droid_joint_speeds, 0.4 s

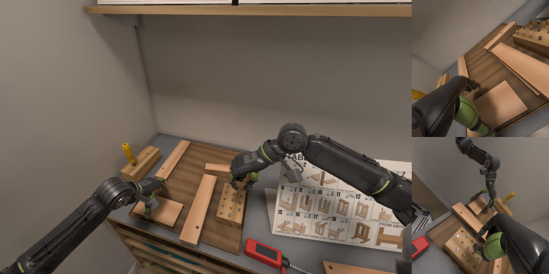R joints 46 63 -44 118 92 -71 -27, 397 -200 183, 0 0 -100, 30 95 0, 5, tips 15 32 124, 16 61 125, 6 43 74, -10 40 66, -21 39 60. L joints 37 32 -50 107 37 -70 23, 480 81 67, -1 -2 -100, -85 53 -1, 96, tips 15 12 123, 21 -103 125, 4 -107 125, -13 -106 122, -28 -104 102. Torso joints 454. Base. Head -13 38. Camera 107 -20 636, 77 -17 -61, -22 -98 0

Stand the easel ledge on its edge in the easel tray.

[0.00, 0.00, 0.00, 0.00, 0.00, 0.00, 0.00, 0.94, 0.000, 0.000, 0.000, 0.000, 0.000, 0.000, 0.000, 0.000, 0.000, 0.000, 0.000, 0.000, 0.000, 0.000, 0.000, 0.01, -0.01, -0.02, -0.01, -0.01, -0.02, -0.02, 0.00, 0.000, 0.000, 0.000, 0.000, 0.000, 0.000, 0.000, 0.000, 0.000, 0.000, 0.000, 0.000, 0.000, 0.000, 0.000, 0.000, 0.000, 0.000, 0.000, 0.00, 0.00]
